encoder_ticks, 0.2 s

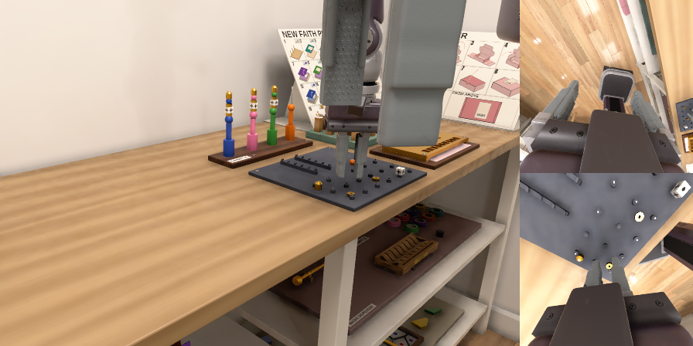R joints 20 33 62 90 4 -5 75, 298 -278 44, 0 -1 -100, -99 16 0, 20. L joints 1 16 45 76 0 43 -1, 470 198 254, 0 0 -100, 0 -100 0, 94. Torso joints 840. Base. Camera 576 457 303, -15 -93 -33, -99 15 3
2280,2426,2750,3074,2093,1988,2896,20,2063,2231,2562,2915,2047,2533,2033,94,840,0,0,2048

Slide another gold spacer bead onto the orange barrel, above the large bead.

2249,2422,2765,3073,2053,1978,2975,20,2063,2231,2562,2915,2048,2533,2033,94,840,0,0,2048
